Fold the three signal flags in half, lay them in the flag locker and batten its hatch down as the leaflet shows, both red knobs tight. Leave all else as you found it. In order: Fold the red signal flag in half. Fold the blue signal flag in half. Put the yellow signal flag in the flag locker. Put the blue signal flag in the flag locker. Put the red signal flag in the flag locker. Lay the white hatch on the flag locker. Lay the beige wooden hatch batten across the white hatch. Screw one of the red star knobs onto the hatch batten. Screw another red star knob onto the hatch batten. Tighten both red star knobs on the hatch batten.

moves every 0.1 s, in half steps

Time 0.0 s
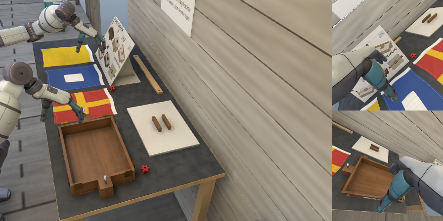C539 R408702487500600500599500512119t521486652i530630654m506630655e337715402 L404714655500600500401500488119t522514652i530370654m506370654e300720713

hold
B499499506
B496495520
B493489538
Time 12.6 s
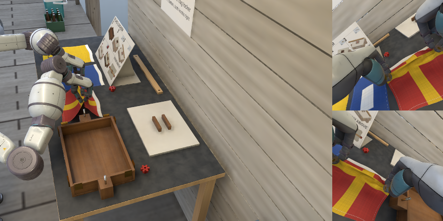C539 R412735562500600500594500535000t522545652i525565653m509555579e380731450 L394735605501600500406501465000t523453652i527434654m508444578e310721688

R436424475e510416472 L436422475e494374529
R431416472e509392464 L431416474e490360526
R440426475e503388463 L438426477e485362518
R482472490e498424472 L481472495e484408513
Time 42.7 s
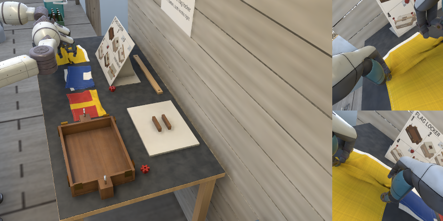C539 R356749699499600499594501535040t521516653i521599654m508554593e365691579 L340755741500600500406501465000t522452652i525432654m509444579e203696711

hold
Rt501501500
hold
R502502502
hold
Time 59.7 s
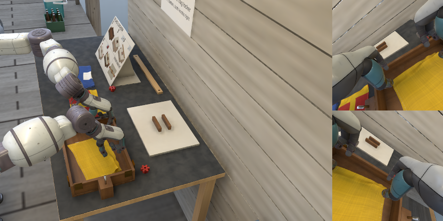C539 R459732476499600500593501537023t521528653i522588655m509554592e343692399 L441731516501600500407501463022t521471653i523413655m509445592e356682605

R479400552 L479402552e488448552
R468440588 L468442588e483468589
R458478613498502500500 L462478613500502500500e477488617
R453500622 L456502624e469502630
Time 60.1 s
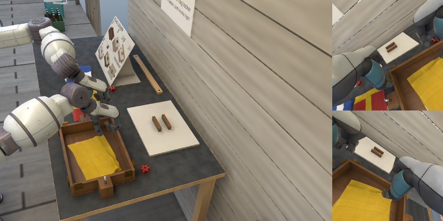C539 R452721491499600499593501537023t521528653i522588655m509554592e349688403 L435720532502600500407502463022t521471653i523413655m509445592e352675623

R454502624500502502500 L454502624e460504629
R453502620 L454502624e455504622
R451500620 L453502622500502502500e447506621
R451500622500500500500 L454504624e442504614
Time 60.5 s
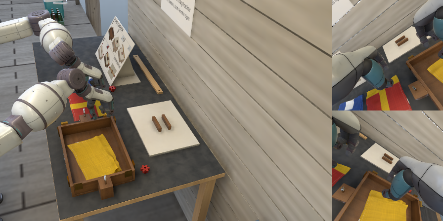C539 R442721517499600500593501536023t521528653i522588655m509554592e359686411 L426720558502600500407502464022t521471653i523413655m509445592e342675650

R451500622 L452504624e437508608
R453504622500502500500 L452506624e431510605
R453506620 L453508622e424512602
R455508618 L455510622500502502500e419514597
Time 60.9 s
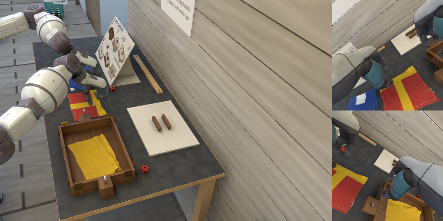C539 R431722546499600500594501535023t521528653i522588655m509554592e371682426 L415721587502600500406502465022t521471653i523413655m509445592e327677673

R454514616 L453514622e414516591
R454520616 L453520622e412524586
R454520616 L455520620e407524580
R456524614 L455526620e402524575
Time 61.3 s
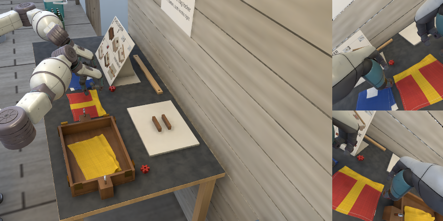C539 R421726571499600500594501535023t521528653i522588655m509554592e382680445 L405725613502600500406502466022t521471653i523413655m509445592e308682692

R456522614500500500500 L455524620e399520568
R456524612 L453526620e398520560
R454524614 L453526620e391518557
R456526614 L455524618e394520548
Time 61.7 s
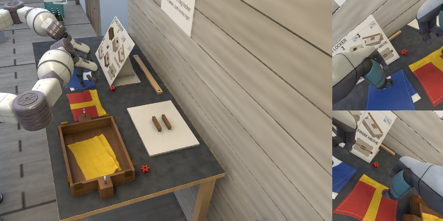C539 R412731595498600499594502535023t521528653i522588655m509554592e391679467 L395731639501600500406502466022t521471653i523413655m509445592e286686705

R456526614 L455524620e393524542
R456524614 L455524620e390518536
R456524612 L453526618e397516527
R459522603 L456524610e406510520
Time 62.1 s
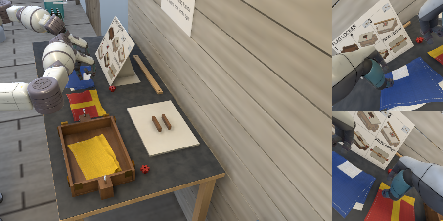C539 R403736619498600499594502535023t521528653i522588655m509554592e395680493 L386736664501600500406501465022t521471653i523413655m509445592e263690713

R463522592 L462522599
R472514571 L473514575
R481512549 L479512552
R491506524 L490504526
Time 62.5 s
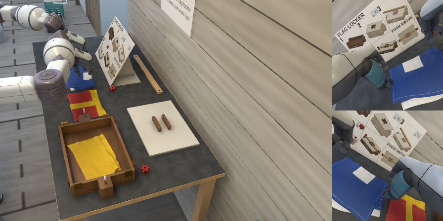C539 R397739633498600499594502535023t521528653i522588655m509554592e395681510 L380739679501600500406501465022t521471653i523413655m509445592e249692715

R497502507
L502500498
L502500498
hold
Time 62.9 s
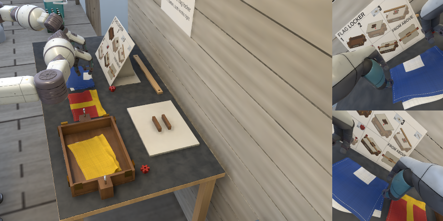C539 R397739633498600500594502535023t521528653i522588655m509554592e395681511 L380739679501600500406501465022t521471653i523413655m509445592e248693716

R500500500
L493514497
L482536490500496500500
L478556487
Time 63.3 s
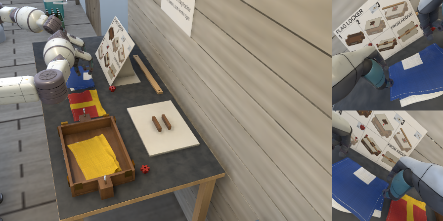C539 R397739633498600500594502535023t521528653i522588655m509554592e395681510 L378744677501600500407501464022t521471653i523413655m509445592e247694716

L482564490500496500500
L489562494e492512501
L495552497
L498534498
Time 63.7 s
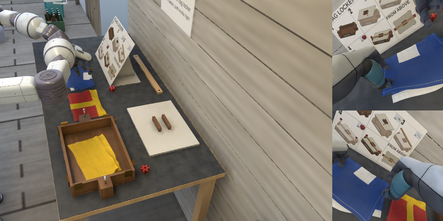C539 R397739633498600500594502535023t521528653i522588655m509554592e395682510 L376756676501600500407501463022t521471653i522413655m509445592e245697716

R500498500500500498500 L500514500
hold
hold
hold
L495506495
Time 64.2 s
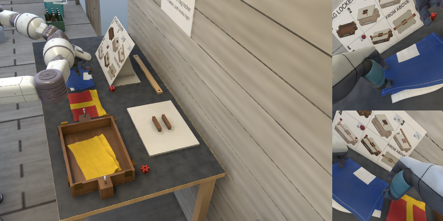C539 R397739633499600500594501535023t521528653i522588655m509554592e395681511 L376756676501600500407501463022t521471653i522413655m509445592e245697716

L488506486
L481504479
L478504473
L480504473t502503500i500501499
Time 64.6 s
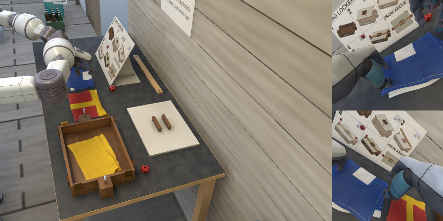C539 R397739633499600500594501535023t521528653i522588655m509554592e395681511 L373756672501600500407502463020t521469653i522412655m509445592e244698716

L480504475
L480504477t502504500
L478502477t501504501
L483502480t501501500i500501500
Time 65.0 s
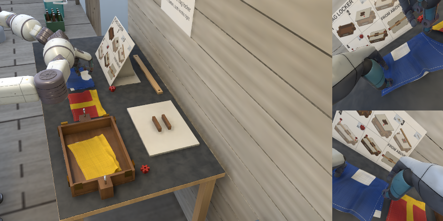C539 R397739633499600500594501535023t521528653i522588655m509554592e395681511 L369756667501600501407501463020t521469652i522413654m509445592e242698716

Lt500496500i500504500m500500498
Lt501492499i501508499m500501496
hold
Lm500500496
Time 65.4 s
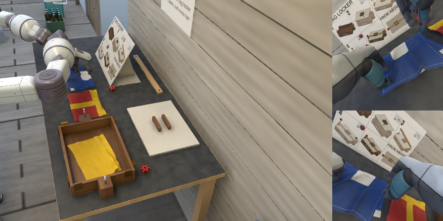C539 R397739633499600500594501535023t521528653i522588655m509554592e395681511 L367756666501600500407501463014t521466652i523418654m509446590e242698716

L500492500t500499500i500499500m500500496
L500472500t500501501i500497501m500500496
L505454505t500502501m500500497
L517446520502502500500t500508501i499494501m500500503
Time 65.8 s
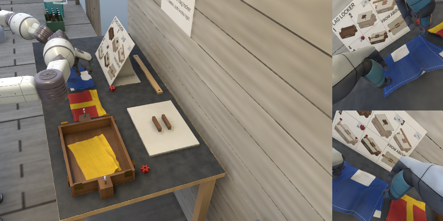C539 R397739633499600500594501535023t521528653i522588655m509554592e395681511 L368751667501600500407501463012t522464653i523418654m509446584e242697716

L529448532m500499508
L526468528500502500500
Lm500501504
Lm499500502
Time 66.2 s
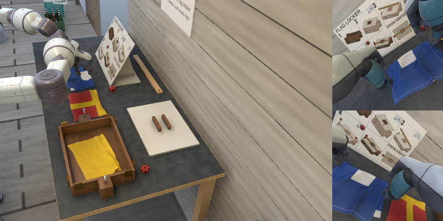C539 R397739633499600500594501535023t521528653i522588655m509554592e395681511 L372744671501600501407501464022t522471653i523413655m509445592e244695716

L498500500500500500500
hold
hold
L505506505
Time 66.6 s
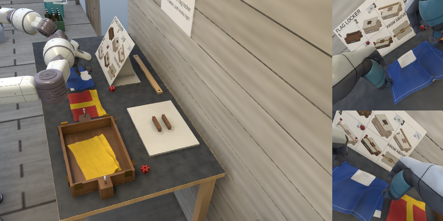C539 R397739633499600500594501535023t521528653i522588655m509554592e395681511 L372744671501600501407501464022t522471653i523413655m508446593e244695716

L512508512500498500500
L519492521500500500500
L524474527
L522470523500502500500
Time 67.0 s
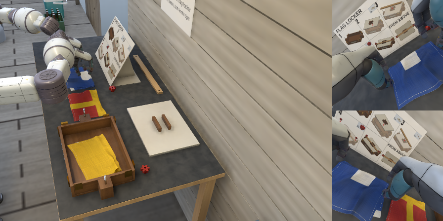C539 R397739633499600500594501535023t521528653i522588655m509554592e395681511 L376742676501600501407501464022t522471653i523413655m508446593e245695716

L515478516
L508486511500502500500
L503494504
hold
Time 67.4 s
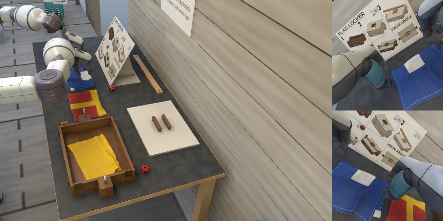C539 R397739633499600500594501535023t521528653i522588655m509554592e395681511 L378739678501600500406501466022t522471653i523413655m508446593e246694716

hold
R510516501500498500500t500499500i500501500 L512518500500498500500i500499500
R520534501t500498500 L526534500500496498500
R527548502500496500500 L535548501
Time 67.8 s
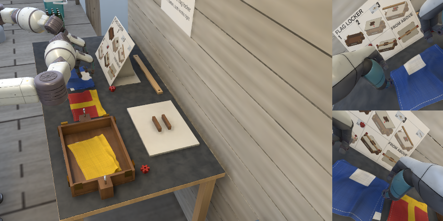C539 R399742633499600499593501536024t521528653i522589655m509554593e395683510 L380742678501600500407501464022t522471653i523412655m508445593e249696716

R527552504 L533552501502496500500e526512498
R518554501502498498500 L522554501e522512497
R508550501 L512550500e510514499
R502538500 L504540499500500498500e500510500
